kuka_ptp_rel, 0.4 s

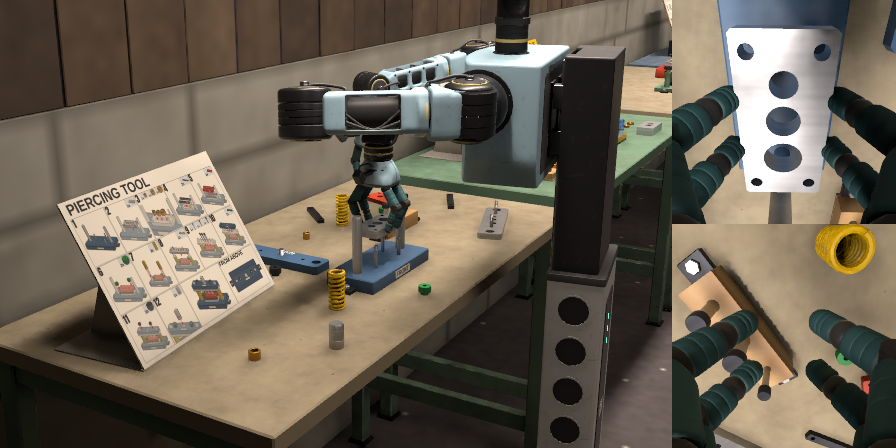R joints 89 63 -97 117 -94 83 -84, 423 -239 120, 0 0 -100, 75 -67 0, 30, tips 19 -23 131, 19 23 131, -19 23 131, -19 -23 131. L joints 91 29 -102 129 -96 80 90, 301 47 111, -1 0 -100, 99 -17 -1, 49, tips 19 32 130, 19 -33 131, -19 -33 131, -19 32 131. Torso joints 738. Base. Camera -301 1716 665, 37 -88 -30, -92 -38 -1

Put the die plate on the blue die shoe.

R: GRIP(30.0)
L: PTP_REL {A1 -0.70, A2 -0.80, A3 -0.97, A4 -0.34, A5 -1.59, A6 -0.38, A7 0.74}
L: GRIP(34.1)
